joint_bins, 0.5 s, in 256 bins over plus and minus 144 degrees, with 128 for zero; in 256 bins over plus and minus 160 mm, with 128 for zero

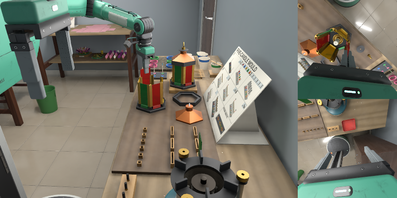R joints 125 67 -101 129 -67 98 -118, 403 -296 433, 0 0 -100, 0 -100 0, 110. L joints 71 75 -84 113 80 -80 -112, 488 419 178, 1 0 -100, -49 87 -1, 2. Torso joints 732. Base. Camera 594 -660 575, -8 89 -45, 100 7 -3

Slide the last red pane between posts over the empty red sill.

128 128 128 128 128 128 128 255 125 127 127 126 125 132 128 0 128 128 128 128
